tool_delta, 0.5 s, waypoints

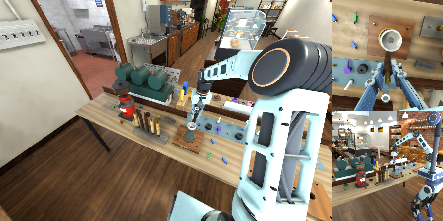R 193 526 499, 0 100 0, -100 0 4, 21. Base. Head 25 44. Camera 724, 0 69 72, 100 0 0

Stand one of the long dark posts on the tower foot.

R500500512500500500489
